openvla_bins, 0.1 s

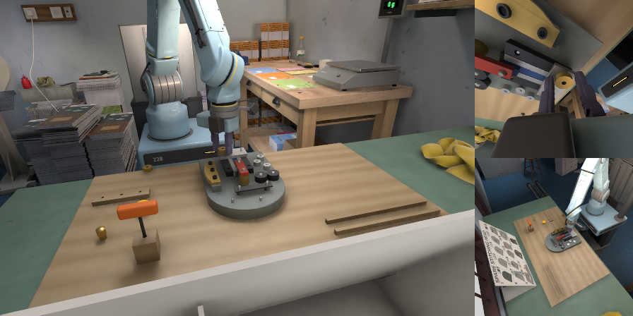R -26 -22 666, 4 90 44, -81 -23 54, 30. Camera 349, -4 -90 -44

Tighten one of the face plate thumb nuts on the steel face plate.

129 127 130 126 89 109 106
